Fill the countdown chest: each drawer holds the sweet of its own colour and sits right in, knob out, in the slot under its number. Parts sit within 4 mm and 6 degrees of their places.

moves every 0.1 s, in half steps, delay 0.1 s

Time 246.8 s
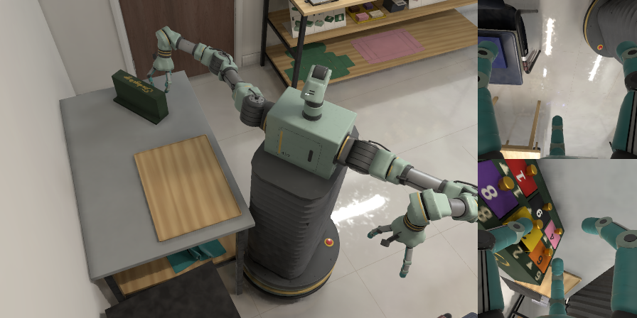C552 R412838626484593466598519506068t500458647i536521647m464521647e483796616 L623788395500600500414500551142t500582647i571459647m429459647e679764418

R496498495
hold
hold
hold
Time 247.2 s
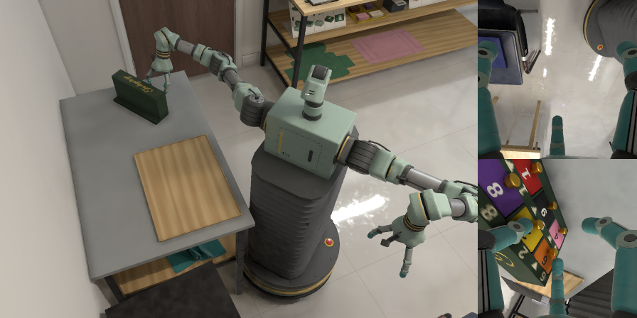C552 R411838625484593466598519506068t500458647i536521647m464521647e483796616 L623788395500600500414500551142t500582647i571459647m429459647e679764418

R524482531504500499500
R543464562509500495500
R557436581517500493500e525430515
R556418577522500489500e518420511
R546418564524500489500
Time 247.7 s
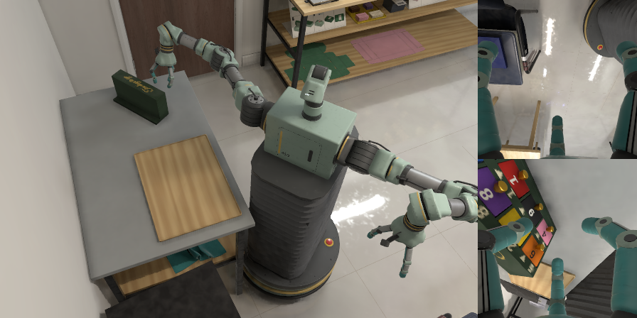C552 R418831635487595472599516507068t500458647i536521647m464521647e486786619 L623788395500600500414500551142t500582647i571459647m429459647e679764418

R534434544518500491500
R519462523511500495500
R507482510
hold
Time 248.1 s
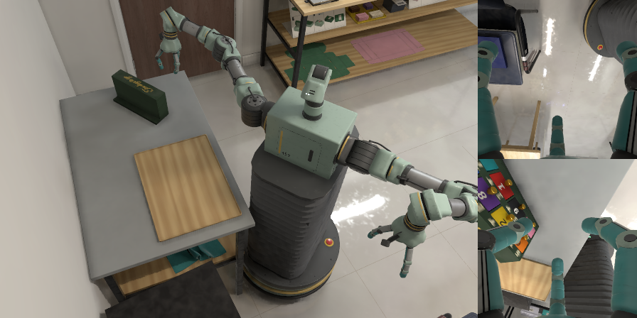C552 R424821643492598482599510508068t500458647i536521647m464521647e488777619 L623788394500600500414500551142t500582647i571459647m429459647e679764418

R501498502
hold
hold
hold
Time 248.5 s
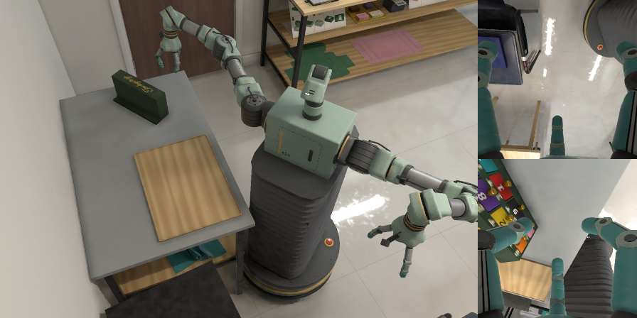C552 R424821643492598482599510508068t500458647i536521647m464521647e487777619 L623788395500600500414500551142t500582647i571459647m429459647e679764418

hold
hold
hold
hold
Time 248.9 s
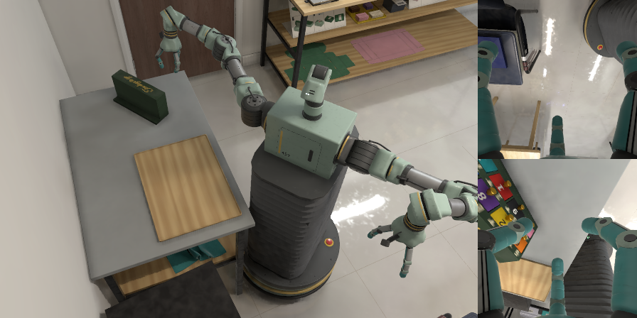C552 R424821643492598482599510508068t500458647i536521647m464521647e487777619 L623788395500600500414500551142t500582647i571459647m429459647e679764418

hold
hold
hold
hold
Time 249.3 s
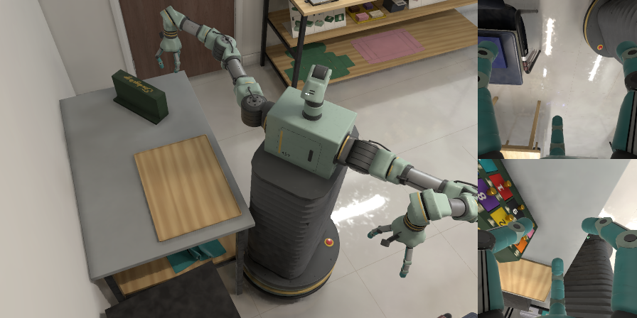C552 R424821643492598482599510508068t500458647i536521647m464521647e487777619 L623788395500600500414500551142t500582647i571459647m429459647e679764418

done
